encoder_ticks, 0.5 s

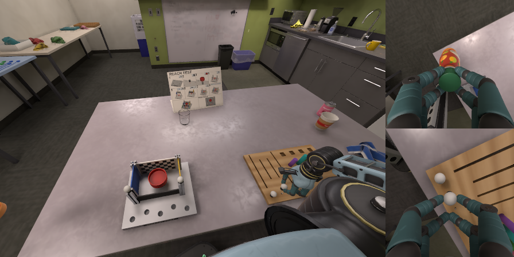R joints 81 131 -118 122 -105 57 -147, 163 -512 839, 1 0 -100, 79 -62 1, 20, tips 18 -17 130, 19 19 131, -19 5 128, -19 -7 129. L joints 111 65 -92 71 -87 109 -36, 490 470 1146, 0 0 -100, 74 -67 0, 16, tips 19 16 130, 19 -16 130, -19 -13 130, -19 12 130. Torso joints 727. Base. Camera 126 -35 1431, 64 -31 -70, -43 -90 0
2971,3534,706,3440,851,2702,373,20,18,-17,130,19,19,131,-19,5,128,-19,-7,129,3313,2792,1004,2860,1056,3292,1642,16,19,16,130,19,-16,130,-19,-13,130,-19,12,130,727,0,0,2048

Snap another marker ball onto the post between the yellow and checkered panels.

3014,3426,819,3617,849,2877,880,5,18,-7,127,19,3,126,-19,-4,124,-19,2,124,3317,2789,1006,2858,1056,3296,1642,0,17,-9,117,26,20,105,-11,15,113,-11,-17,112,726,0,0,2048
